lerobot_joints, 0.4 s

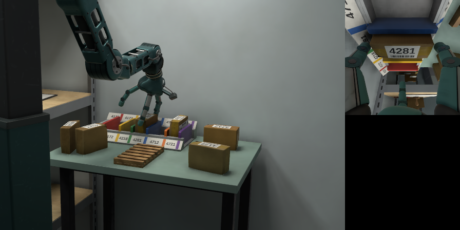R joints -9 25 76 6 -67 -151, 554 148 98, -12 40 -91, -96 19 21, 146, tips 0 -84 152, 73 42 152, -65 37 155. Torso joints 788. Base. Camera -704 -906 455, 79 57 -22, 59 -81 2
{"j1.pos": -9.2, "j2.pos": 25.0, "j3.pos": 75.8, "j4.pos": 6.1, "j5.pos": -67.5, "j6.pos": -150.7, "grip.pos": 99, "thumb_x.pos": 0.0, "thumb_y.pos": -84.4, "thumb_z.pos": 151.8, "index_x.pos": 73.0, "index_y.pos": 42.1, "index_z.pos": 152.2, "middle_x.pos": -64.9, "middle_y.pos": 37.5, "middle_z.pos": 154.6, "t1.pos": 788.3, "forward.pos": 0.0, "left.pos": 0.0, "turn_left.pos": 0.0}

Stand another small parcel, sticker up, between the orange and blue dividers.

{"j1.pos": -7.2, "j2.pos": 25.4, "j3.pos": 82.3, "j4.pos": 4.3, "j5.pos": -74.2, "j6.pos": -146.2, "grip.pos": 100, "thumb_x.pos": 0.0, "thumb_y.pos": -83.0, "thumb_z.pos": 152.4, "index_x.pos": 72.0, "index_y.pos": 41.1, "index_z.pos": 152.2, "middle_x.pos": -70.9, "middle_y.pos": 40.5, "middle_z.pos": 152.6, "t1.pos": 788.3, "forward.pos": 0.0, "left.pos": 0.0, "turn_left.pos": 0.0}
